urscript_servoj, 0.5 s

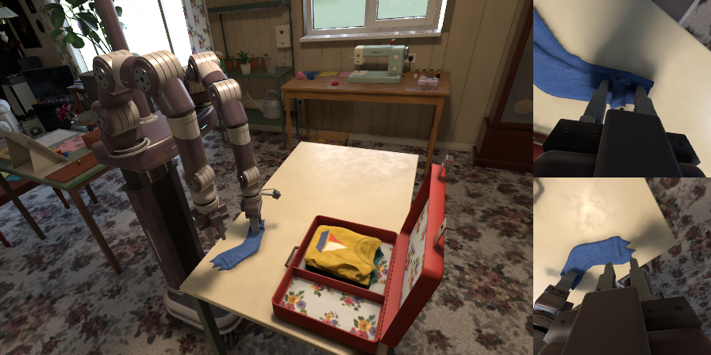R joints 8 37 39 101 -3 2 23, 360 -231 142, 0 0 -100, -47 -88 0, 26. L joints -33 68 33 70 8 7 -135, 372 -21 15, 1 -2 -100, -34 94 -2, 43. Torso joints 843. Base. Camera 855 -727 770, -42 73 -54, 89 44 -11
servoj([0.1352, 0.6513, 0.6890, 1.7699, -0.0520, 0.0313, 0.4081]) # right
rq_move(184) # right
servoj([-0.5812, 1.1859, 0.5790, 1.2292, 0.1329, 0.1290, -2.3500]) # left
rq_move(137) # left
set_torso([0.843])
set_base([0.000, 0.000, 0.0000])

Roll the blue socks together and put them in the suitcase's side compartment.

servoj([0.1351, 0.6501, 0.6885, 1.7709, -0.0517, 0.0321, 0.4078]) # right
servoj([-0.5805, 1.1913, 0.5828, 1.2236, 0.1432, 0.1255, -2.3616]) # left
rq_move(180) # left
